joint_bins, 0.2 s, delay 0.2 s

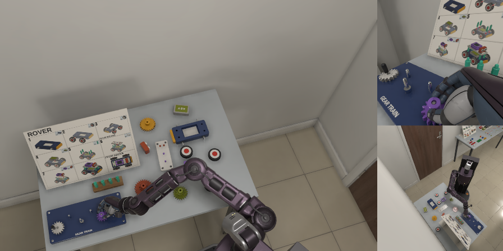R joints 99 -1 -112 82 -137 43 -39, 577 214 41, 14 68 -72, 98 -19 1, 16, tips 13 23 105, 20 52 106, 5 52 105, -9 36 47, -18 35 43. Torso joints 495. Base. Camera 5 348 1646, 33 -37 -87, -73 -69 2

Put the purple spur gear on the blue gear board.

128 128 128 128 129 128 128 44 127 121 130 129 135 131 128 129 128 128 128 128 128 128 128 128 128 128 128
